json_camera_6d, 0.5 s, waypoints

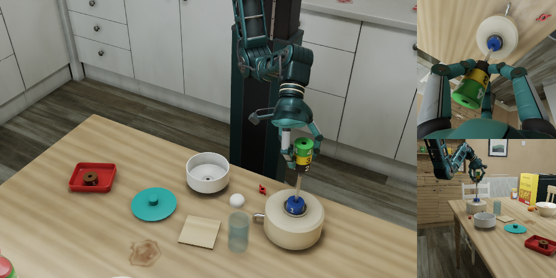R 222 45 1142, 18 91 37, 51 -41 76, 35, tips 0 -32 152, 11 6 150, -29 17 152. Camera 1009, -1 -78 -63
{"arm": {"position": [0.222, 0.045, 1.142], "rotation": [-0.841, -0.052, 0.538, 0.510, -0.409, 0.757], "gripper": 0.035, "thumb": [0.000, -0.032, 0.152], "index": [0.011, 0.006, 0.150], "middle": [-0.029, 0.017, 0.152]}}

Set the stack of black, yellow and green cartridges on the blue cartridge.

{"arm": {"position": [0.224, 0.103, 1.188], "rotation": [-0.841, -0.052, 0.538, 0.509, -0.408, 0.758], "gripper": 0.020, "thumb": [0.000, -0.026, 0.150], "index": [0.009, 0.005, 0.149], "middle": [-0.022, 0.010, 0.149]}}
